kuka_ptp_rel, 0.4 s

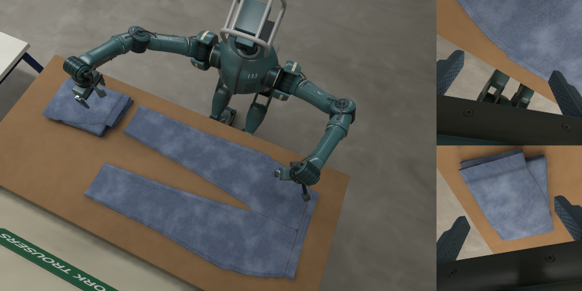R joints 133 43 -119 44 -85 112 -98, 501 -508 300, 0 -23 -97, 100 -1 0, 110. L joints 138 45 -132 71 -51 106 41, 465 360 225, -19 -9 -98, 42 -91 0, 110. Torso joints 246. Base. Camera 766 179 1181, -29 -13 -95, -41 91 0

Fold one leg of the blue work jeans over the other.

R: PTP_REL {A1 0.29, A2 0.19, A3 0.02, A4 0.52, A5 -0.02, A6 0.12, A7 0.30}
L: PTP_REL {A1 0.20, A2 0.24, A3 -0.02, A4 0.26, A5 -0.05, A6 0.00, A7 0.04}
SET_base({forward 97.4, left -31.6, turn_left 0.05})
